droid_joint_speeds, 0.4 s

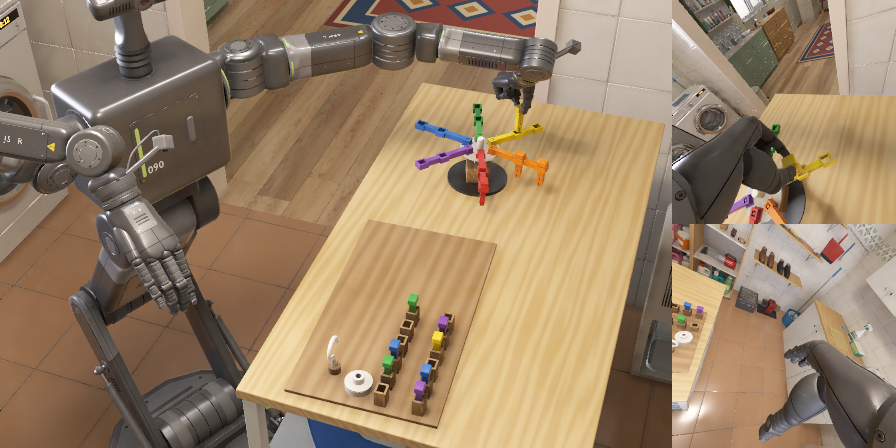R joints -14 135 31 114 106 -55 49, 433 -256 378, 0 0 -100, 100 0 0, 96, tips 15 -12 123, 21 106 124, 4 106 125, -13 107 122, -28 104 102. L joints 91 68 -96 38 59 -106 131, 313 770 174, 3 17 -98, 95 -30 -3, 5, tips 15 -32 124, 16 -59 125, 7 -45 63, -10 -42 56, -22 -42 51. Torso joints 374. Base. Camera 1416 -774 1352, -58 51 -63, 68 73 -3

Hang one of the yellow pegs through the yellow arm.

[0.00, 0.00, 0.00, 0.00, 0.00, 0.00, 0.00, 0.00, 0.000, 0.000, 0.000, 0.000, 0.000, 0.000, 0.000, 0.000, 0.000, 0.000, 0.000, 0.000, 0.000, 0.000, 0.000, -0.11, -0.02, -0.20, -0.02, 0.25, 0.19, 0.11, 1.00, 0.000, 0.000, 0.000, 0.000, 0.000, 0.000, 0.000, 0.000, 0.000, 0.000, 0.000, 0.000, 0.000, 0.000, 0.000, -0.001, 0.000, 0.000, 0.000]
